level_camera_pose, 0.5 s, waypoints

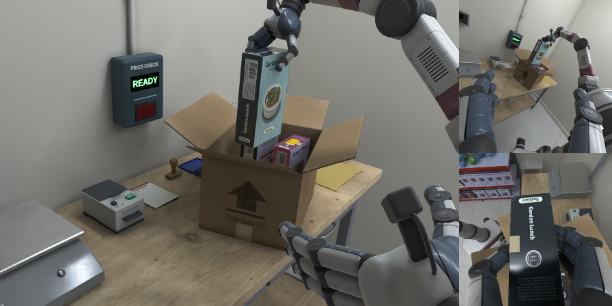R 109 212 1081, -36 79 -50, -82 0 58, 55, tips 0 -38 145, 23 34 147, 0 34 147, -23 34 147. L 149 222 352, -11 11 99, 91 -39 15, 126, tips 0 76 145, 23 -74 147, 0 -74 147, -23 -74 147. Camera 708, 3 40 92, 100 -7 0
R527553520464579450418500558055t500500500i500500500m500500500r500500500 L537555338489511599591461515126t500500500i500500500m500500500r500500500

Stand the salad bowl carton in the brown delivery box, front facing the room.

R532580529464579450419500558040t500516497i500490499m500491499r500490499
